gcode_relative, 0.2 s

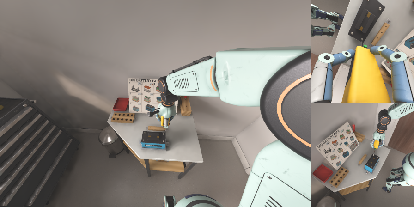R 386 181 249, 1 0 -100, 100 0 1, 40, tips 0 -26 145, 30 11 146, -22 15 146. Base. Camera 50 215 741, 69 5 -72, 7 -100 0

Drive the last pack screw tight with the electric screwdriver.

G91 G1 X0.8 Y0.1 Z-0.7 A0.0 B0.1 C-0.2 S25.5
